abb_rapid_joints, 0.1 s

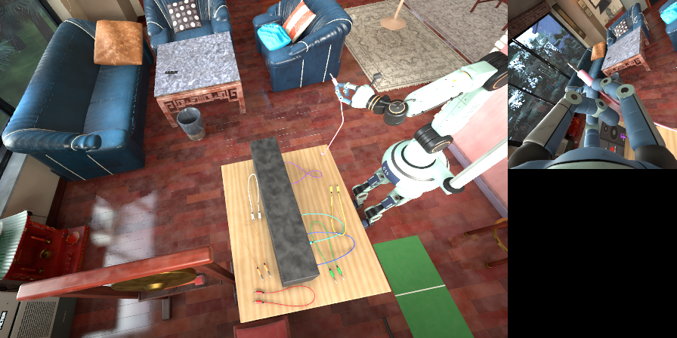R joints 0 -11 114 -93 66 -86, 432 -228 572, 41 -91 -8, -26 -3 -96, 13, tips 0 28 99, 6 4 146, -7 4 146. Torso joints 304. Base. Camera 942 456 1254, -6 -51 -86, -96 27 -9
MoveAbsJ [-0.1,-10.7,113.9,-93.4,65.9,-86.0], vmax, fine, tool0;
g_MoveTo 12.5;
Set_thumb [0.0,27.9,99.3];
Set_index [6.2,3.6,145.5];
Set_middle [-6.7,3.7,145.6];
Set_torso [304.4];
Set_base [0.0,0.0,0.0];

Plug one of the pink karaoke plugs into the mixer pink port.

MoveAbsJ [-2.4,-11.5,115.6,-90.8,63.9,-87.9], vmax, fine, tool0;
g_MoveTo 17.9;
Set_thumb [0.0,27.9,99.9];
Set_index [-11.1,1.7,135.5];
Set_middle [10.6,1.7,135.6];
Set_base [-0.1,-0.2,0.0];
